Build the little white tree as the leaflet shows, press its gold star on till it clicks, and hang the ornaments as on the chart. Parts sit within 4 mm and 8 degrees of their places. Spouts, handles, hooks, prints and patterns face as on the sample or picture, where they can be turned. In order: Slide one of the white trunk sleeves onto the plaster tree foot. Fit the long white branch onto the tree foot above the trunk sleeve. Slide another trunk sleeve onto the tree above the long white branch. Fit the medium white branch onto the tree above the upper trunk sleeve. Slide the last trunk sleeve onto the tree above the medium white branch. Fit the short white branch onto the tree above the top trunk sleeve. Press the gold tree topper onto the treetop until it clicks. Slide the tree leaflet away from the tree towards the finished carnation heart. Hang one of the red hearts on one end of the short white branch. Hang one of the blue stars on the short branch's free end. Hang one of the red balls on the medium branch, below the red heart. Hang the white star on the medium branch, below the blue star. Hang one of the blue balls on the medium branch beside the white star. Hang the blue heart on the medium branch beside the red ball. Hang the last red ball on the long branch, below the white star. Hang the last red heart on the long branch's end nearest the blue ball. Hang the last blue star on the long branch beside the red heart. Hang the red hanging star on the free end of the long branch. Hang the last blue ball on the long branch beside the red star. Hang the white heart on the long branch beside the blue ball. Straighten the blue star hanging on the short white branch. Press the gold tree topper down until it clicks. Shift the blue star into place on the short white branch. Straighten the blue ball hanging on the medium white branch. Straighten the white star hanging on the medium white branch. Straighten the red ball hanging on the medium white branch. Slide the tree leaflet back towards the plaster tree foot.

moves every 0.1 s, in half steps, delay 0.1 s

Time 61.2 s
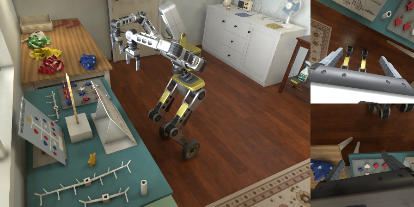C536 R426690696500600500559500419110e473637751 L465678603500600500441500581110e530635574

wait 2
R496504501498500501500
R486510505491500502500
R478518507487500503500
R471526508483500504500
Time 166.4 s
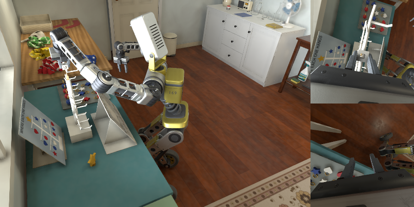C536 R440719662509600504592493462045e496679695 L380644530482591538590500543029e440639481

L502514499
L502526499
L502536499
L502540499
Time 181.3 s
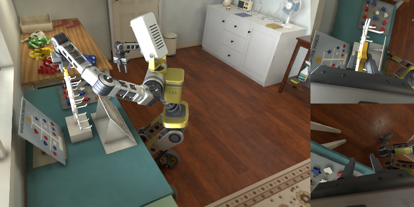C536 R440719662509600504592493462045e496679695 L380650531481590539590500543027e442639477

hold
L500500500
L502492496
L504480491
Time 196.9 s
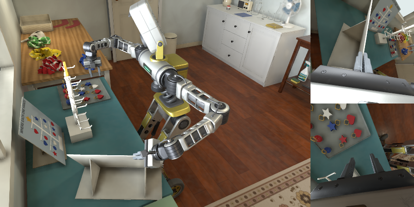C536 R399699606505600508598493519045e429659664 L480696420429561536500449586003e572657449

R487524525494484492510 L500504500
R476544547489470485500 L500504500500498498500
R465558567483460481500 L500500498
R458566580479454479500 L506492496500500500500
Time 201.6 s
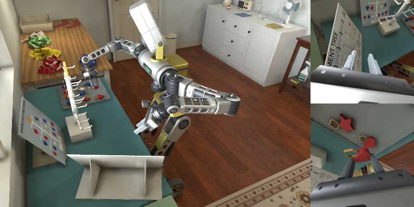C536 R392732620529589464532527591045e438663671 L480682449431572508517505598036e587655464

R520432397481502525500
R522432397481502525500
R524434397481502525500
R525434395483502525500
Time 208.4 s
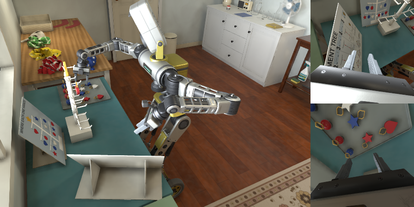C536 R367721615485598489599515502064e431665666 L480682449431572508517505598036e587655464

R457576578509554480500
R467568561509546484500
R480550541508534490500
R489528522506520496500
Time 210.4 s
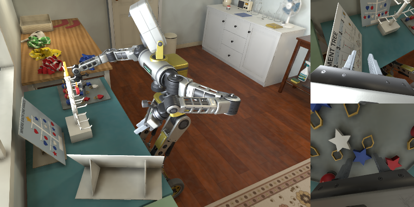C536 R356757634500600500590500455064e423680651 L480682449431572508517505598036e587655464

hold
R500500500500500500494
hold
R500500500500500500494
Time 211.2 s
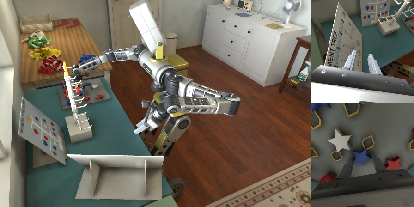C536 R356757634500600500590500455054e422680651 L480682449431572508517505598036e587655464

R500494500
R500484500
R502466498502496502500
R508450494504492504500e511468528
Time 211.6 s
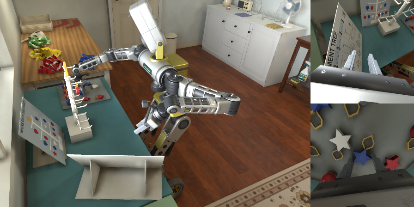C536 R356755634500600500590500456054e423679651 L480682449431572508517505598036e587655464

R521444487506484508500
R531446479508478510500
R543454472507474512500
R554464462507472514500
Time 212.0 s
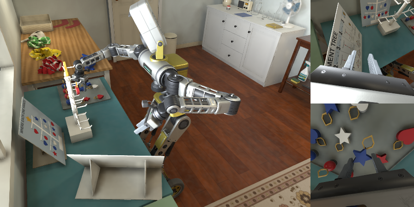C536 R361744631493600505594509468054e427672659 L480682449431572508517505598036e587655464

R566474455507470514500
R574482449507468514500
R581488443507468516500
R585492438507466518500
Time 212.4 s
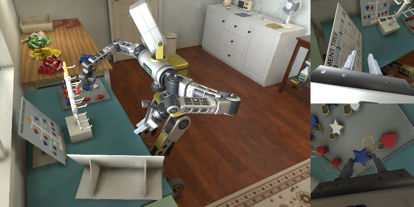C536 R375738621479598508597521490054e434667667 L480682449431572508517505598036e587655464

R585490436505466518500
R579488441503468518500
R558490456501476514500
R537494474500484508500
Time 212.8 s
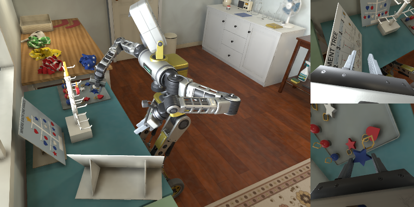C536 R393736608464593505593535514054e437665670 L480682449431572508517505598036e587655464

R517496487
hold
R500500498500500500500
hold
hold
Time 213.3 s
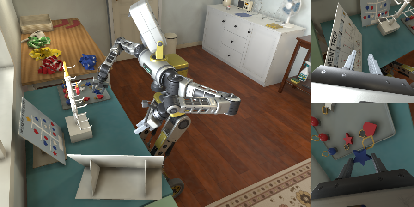C536 R396735606462592503591537518054e438665671 L480682449431572508517505598036e587655464

hold
B499500503
B498500509
B497500516
B495500523
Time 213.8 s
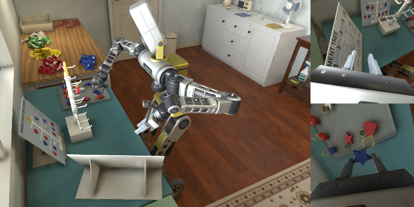C536 R396735605462592502591537519054e437665670 L482682449431572508516505599036e588655465

B493500529
L502500500 B492500535
B491500541
B490499548
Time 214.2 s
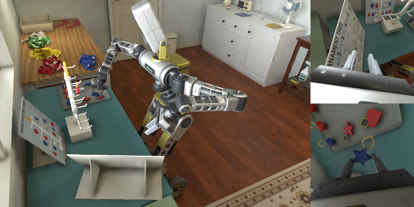C536 R395735596462592499589537527054e431665664 L494682447430572502508505600036e599655472

R500500498 L502500500 B489499553
B488499558
B486499562
B485499567
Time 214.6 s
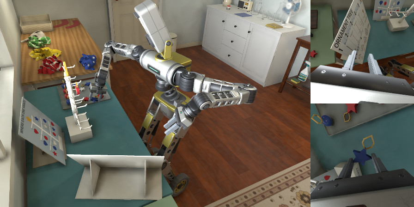C536 R396735579463592493584537540054e421665652 L517682448431572491492505600036e616655489

B484499571
B484499575
B483499578
B483499580
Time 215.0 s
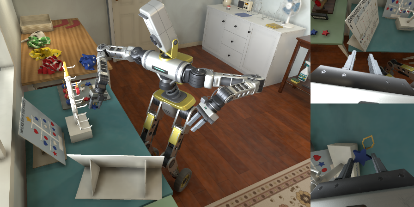C536 R401735557465592486573537557054e410665634 L547682454434572477472505596036e636655515

L502500501500498500500 B482499582
B482499584
R501500498 B481498586
B481498586
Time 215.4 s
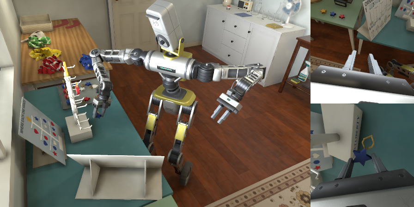C536 R413735534469592477557537573054e403665610 L580682470442572461448505585036e651655551

B481498586
B482499585
B482499585
B482499583
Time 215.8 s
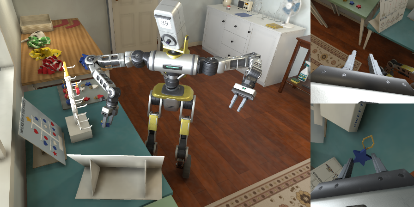C536 R432735513476592470537537585054e402666584 L609682494454572447428505569036e657655590

B482498581
R498500501 B483498578
B484499575
B485499572
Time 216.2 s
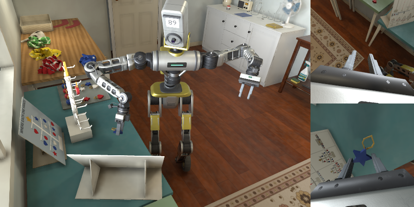C536 R453735498484592465515537592054e407666560 L630682523468572438414505550036e653655628

B485499568
B486499564
L500498498 B487500559
B489500554
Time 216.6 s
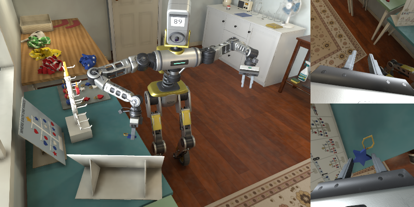C536 R474735490491592463496537593054e416665542 L642682550482572433405505531036e643655658

B490499548
R498500500 B491499543
B492500537
L500502500 B493500531
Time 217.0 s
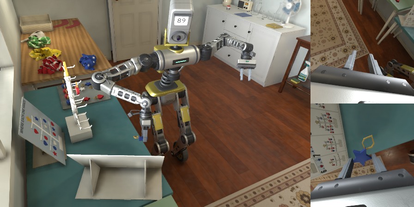C536 R489735487497592462482537591054e425665529 L647682571492572431402505517036e632655678

L500502498 B494500524
R498500500 B496500517
L498500498500502500500 B498500510
L500500498 B498500503
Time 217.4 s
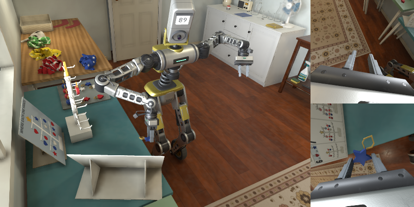C536 R497735487500592462475537590054e430665524 L648682582497572430401505509036e625655687

B490500490
B475501473
R496498504 L498498502 B461501457
B454502449
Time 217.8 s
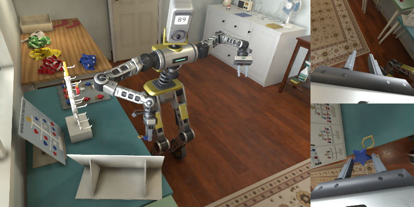C536 R492736491499593462478537590054e425665531 L645682582494572431401505513036e625655689

B457502453
B468501466
B486500484
R504502496 L502502498 B498500492
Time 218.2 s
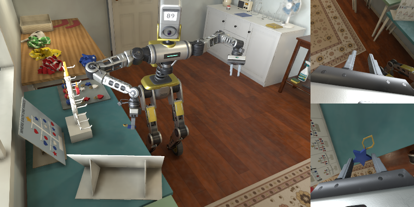C536 R468735514494592462490537592054e407665562 L632682584485571432404505526036e627655691

B503500488
B502500476
R496500502 B501500465
L498500498 B500500455
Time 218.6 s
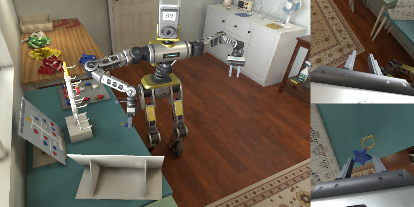C536 R463735516492592463494537593054e405665566 L630682579482572432405505530036e630655686

B499500446
B499500438
B499500432
R498500500 B500500427
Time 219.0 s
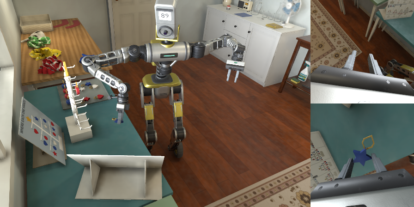C536 R446735526487592464508537592054e396665585 L621682562472572436411505544036e637655669

L499500498 B500500423
B500500420
B500500419
B500500420
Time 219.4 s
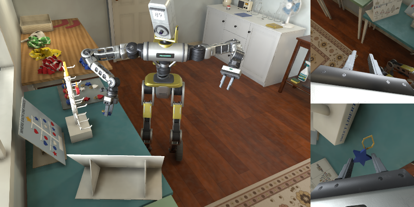C536 R424735546479592468529537588054e389665615 L603682541458572444423505564036e643654641

B500500421
B500500424
B500500429
B500500435
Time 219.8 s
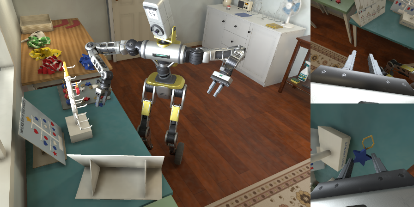C536 R408735571472592474549537579054e390665646 L580682524446572455440505580036e642654611

L501500501 B500500442
R501500499 B500500450
B500500458
B500500468
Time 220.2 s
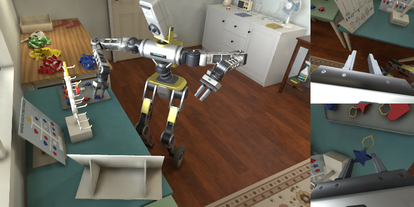C536 R399735591468592479562537569054e395665668 L560682515439572466455505589036e637654590

L503500500 B500500478
B500500489
R501498498
hold
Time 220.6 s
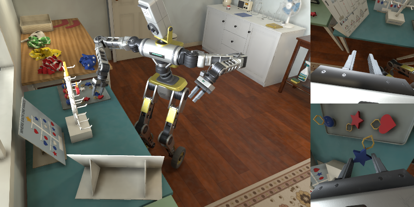C536 R397735600466592482567537564054e398665677 L552682512437572470462505592036e634654582

hold
hold
R498498499
R497492493503494507500
R493480485505484513500
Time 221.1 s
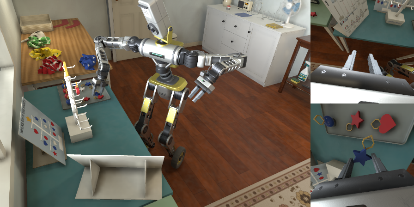C536 R397735600466592482567537564054e397665677 L552682512437572470461505592036e634655582

R487462474509470526500
R480444462511458537500
R482434456515452545500
R483428454518450547500
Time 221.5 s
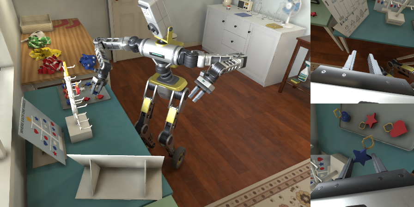C536 R394727594454586479545543578054e396667673 L552682512437572470461505592036e634655582

R485424455522452549500
R488422458523454550500
R493422458525456552500
R495420458527458553500
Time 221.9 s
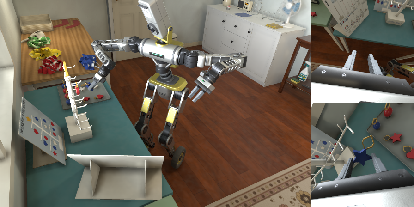C536 R391711585435570471499537593054e394669665 L552682512437572470461505592036e634655582

R497420459528462554500
R496420461530466555500
R496422461530470555500
R495422458530472558500e495480458
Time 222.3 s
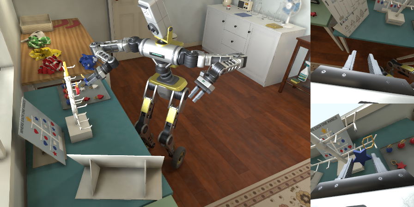C536 R390694576421548463462509592054e393669656 L552682512437572470461505592036e634655582

R493424458532478559500
R491426460534484560500
R490432462533490557500
R489440463529494552500
